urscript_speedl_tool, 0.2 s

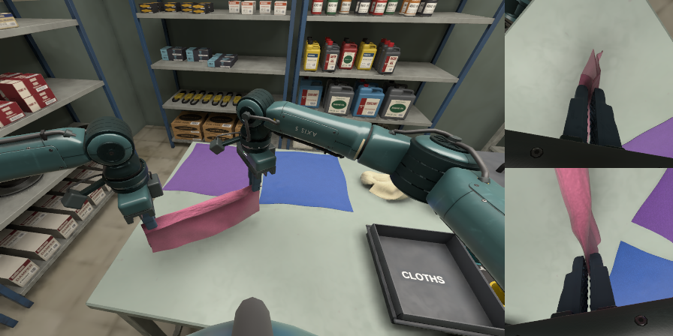R 6 389 398, -1 100 0, -44 0 90, 5. L -222 391 286, -1 100 1, -44 -1 90, 5. Base. Head 0 40. Camera 547, 0 64 77, 100 0 0

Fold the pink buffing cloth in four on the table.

speedl(in_tool([-0.019, 0.045, 0.005, -0.03, -0.01, -0.53]), a=5) # right
rq_move(246) # right
speedl(in_tool([-0.026, -0.093, -0.001, 0.01, -0.04, -0.53]), a=5) # left
rq_move(245) # left
set_base([0.000, 0.000, 0.00])
set_head([0.00, 0.00])
